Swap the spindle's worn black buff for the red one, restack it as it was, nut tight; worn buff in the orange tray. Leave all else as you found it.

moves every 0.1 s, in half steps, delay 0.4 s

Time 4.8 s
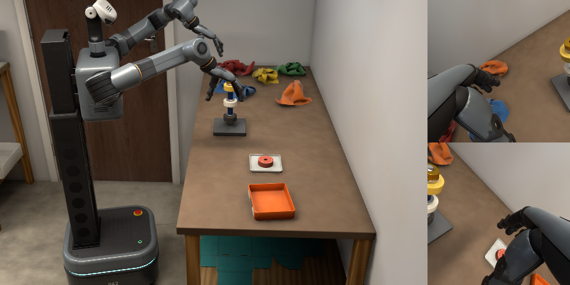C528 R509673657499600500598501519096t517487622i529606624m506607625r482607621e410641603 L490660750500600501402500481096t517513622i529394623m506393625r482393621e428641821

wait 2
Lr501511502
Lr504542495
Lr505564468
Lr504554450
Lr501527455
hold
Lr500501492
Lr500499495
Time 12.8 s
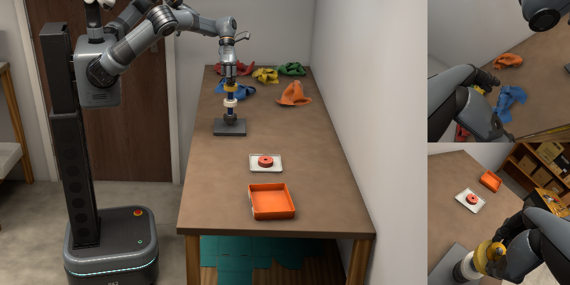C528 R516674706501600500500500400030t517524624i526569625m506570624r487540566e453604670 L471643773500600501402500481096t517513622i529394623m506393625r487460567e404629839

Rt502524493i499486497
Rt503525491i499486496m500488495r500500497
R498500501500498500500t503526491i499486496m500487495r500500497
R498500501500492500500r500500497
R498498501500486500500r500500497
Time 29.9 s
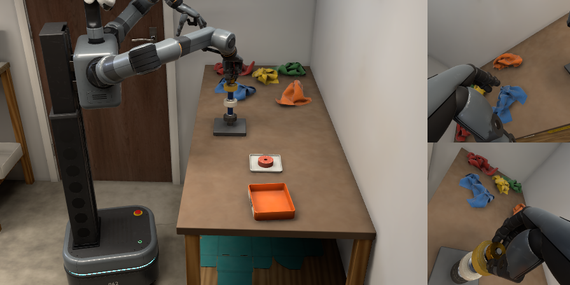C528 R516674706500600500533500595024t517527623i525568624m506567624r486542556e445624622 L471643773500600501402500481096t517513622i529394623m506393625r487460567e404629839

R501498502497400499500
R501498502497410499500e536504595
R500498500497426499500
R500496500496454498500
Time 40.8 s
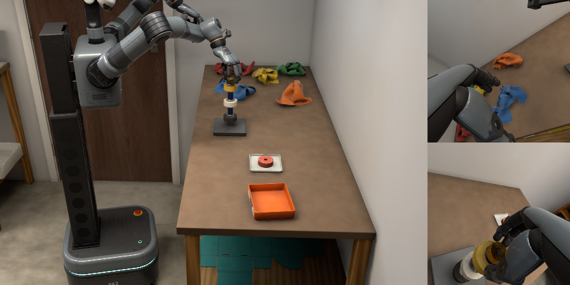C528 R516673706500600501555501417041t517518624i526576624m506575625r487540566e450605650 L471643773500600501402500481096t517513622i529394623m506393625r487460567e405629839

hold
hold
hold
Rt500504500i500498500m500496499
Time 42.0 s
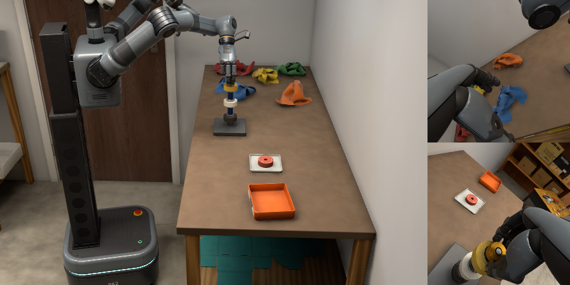C528 R516673706501600500500500400030t517523624i526571624m506569624r487540566e454605668 L471643773500600501402500481096t517513622i529394623m506393625r487460567e404629839

Rt501517495i500494498m500491497r500500497
R500500500500496500500t501512497i500495499m500494498
R500500500500476500500t501512497i500495499m500493498r500500497
R500498500500454500500t501513497i500494499r500500497
R499498498500428500500e477480446
R499498498500408500500r500500497
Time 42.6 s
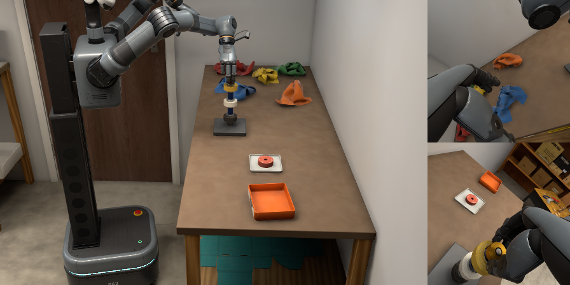C528 R516673706500600500500500400026t517526623i526569624m506568624r487540565e454605668 L471643773500600501402500481096t517513622i529394623m506393625r487460567e404629839

R500500500502400499500t501515496i499493498m500492497r500500497
R500500500502400499500t502517496i499492498m500491497e469504405
R499500498502398499500t502519495i499491498m500490496r500501498
R498500501500400500500r500501498
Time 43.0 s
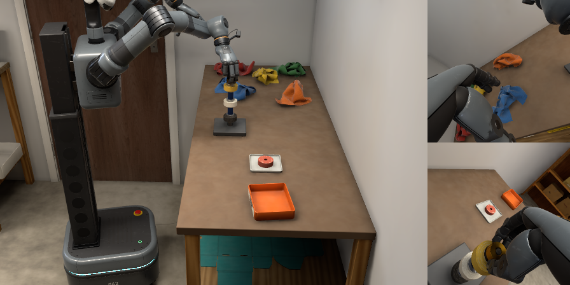C528 R516673706500600500542500409026t517526623i525569624m506567625r487540561e451602661 L471643773500600501402500481096t517513622i529394623m506393625r487460567e404629839

R498498501500400500500e468534415
R500498500502400499500r500501499
R500498500502402499500e474532441
R498498501502408499500
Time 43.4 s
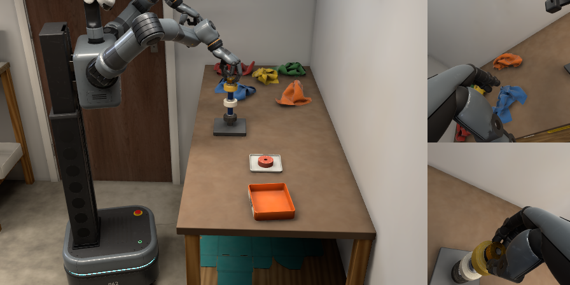C528 R516673706500600500594500465025t517527623i525569624m506567624r487541558e444603641 L471643773500600501402500481096t517513622i529394623m506393625r487460567e404629839

R500498500501412497500
R501498502499416498500e511530487
R501498502499416498500e528544493
R500498500500412500500e538550501
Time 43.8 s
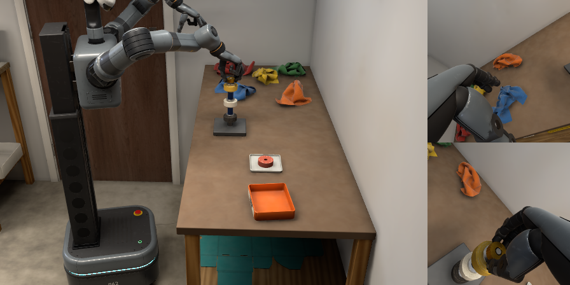C528 R516673706499600500592500538025t517527623i525569624m506567624r487542557e438611625 L471643773500600501402500481096t517513622i529394623m506393625r487460567e405629839

R500498500500408500500
R501498502497402499500
R501496502497398499500
R501496502498398501500
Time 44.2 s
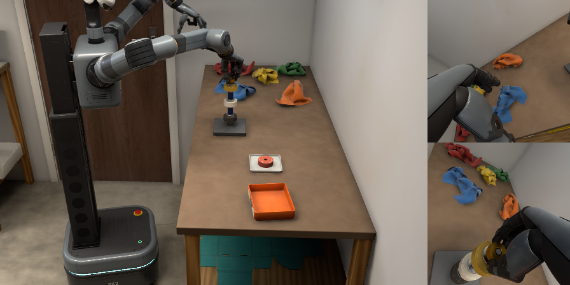C528 R516673706500600500543500590025t517527623i525568625m506567624r487542557e442621621 L471643773500600501402500481096t517513622i529394623m506393625r487460567e404629839

R501496502498398501500e560522585
R501496502498398501500
R501496502497402499500
R500498500497416499500e531504586
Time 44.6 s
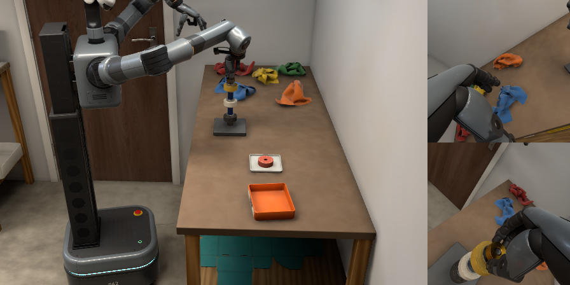C528 R516673706500600500478500598025t517527623i525568625m506567624r487542557e452626628 L471643773500600501402500481096t517513622i529394623m506393625r487460567e404629839

R500498500497436499500
R500496500496466500500
hold
R500498500497498499500
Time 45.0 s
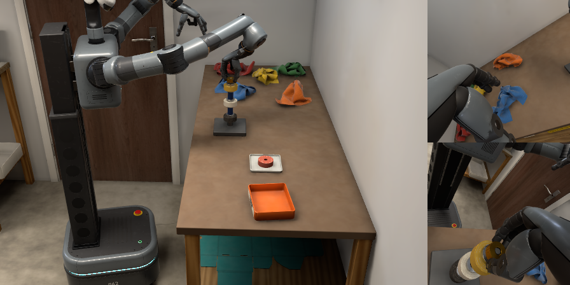C528 R516673706500600501418499557025t518527623i526569625m506567624r487542557e464632647 L471643773500600501402500481096t517513622i529394623m506393625r487460567e405629839

Rt499518494r500501499
R499496498497502499500t499512497i500494498m500494498r500501500
R500496500498508501500t500503500i500499500m500498500r500500501
R500496500500516500500t501499500i500501500m500501500r500499501
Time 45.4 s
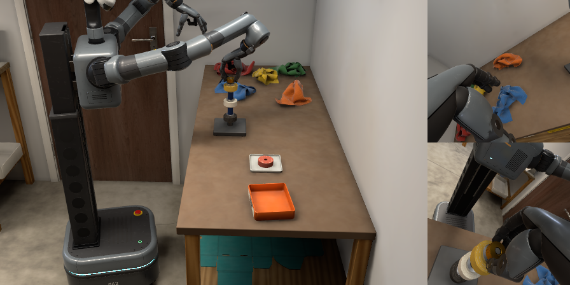C528 R516673706499600501408499538025t518527623i526569625m506567624r487542557e466632656 L471643773500600501402500481096t517513622i529394623m506393625r487460567e405629839

R499496498500530500500t501499500i500501500m500501500r500499500e491488473
R497498499498548501500t500498500i500502500m500502500
R497500499500572500500t500498500i500502500m500502500
R499500498500592500500t500493500i501506500m500506500r500499502e456482410
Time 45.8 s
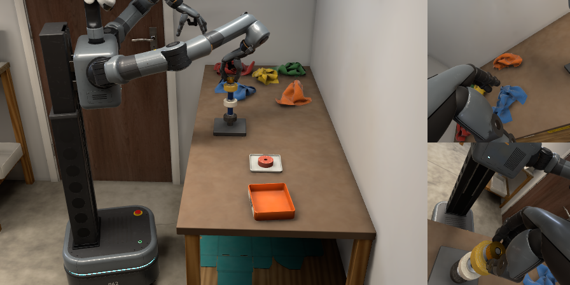C528 R516673706500600500410499544027t518526624i526570625m506568625r487542557e466632654 L471643773500600501402500481096t517513622i529394623m506393625r487460567e405629839

R498500497501600502500t500493500i500504500r500499505
R496498498503600501500t500495500r500498506e441474417
R496498500502602499500t499499500r500499506
R496500500502600499500r500500505
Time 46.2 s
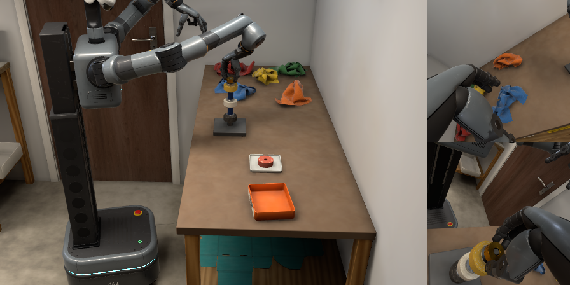C528 R516673706500600499436500577032t517523624i526572625m506570625r487542557e463630645 L471643773500600501402500481096t517513622i529394623m506393625r487460567e404629839

R497502502503594501500e444472457
R498500501503588501500
R498500501502586499500r500500501e461470486
R498502501500584500500
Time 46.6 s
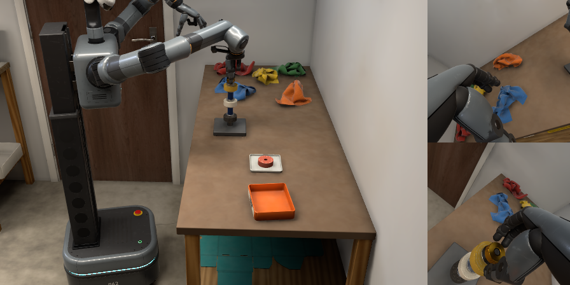C528 R516673706500600499508501600041t517518624i526576625m506575625r487540564e450624628 L471643773500600501402500481096t517513622i529394623m506393625r487460567e404629839

R497500502500586500500
R499500503500588500500
R501502502499592498500e513472534
R501502502497598499500
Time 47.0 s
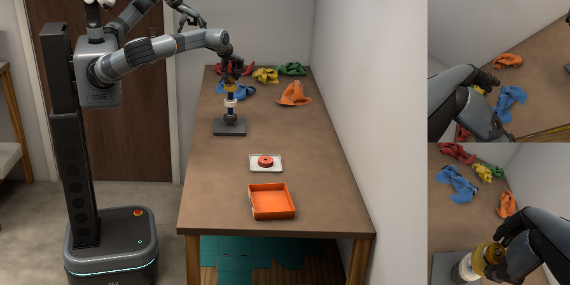C528 R516673706499600500568500573041t517518624i526576625m506575625r487540566e440618621 L471643773500600501402500481096t517513622i529394623m506393625r487460567e404629839

R501500502497600499500
R503498501499600498500e532464581
R503498501497602499500
R502500499498602501500
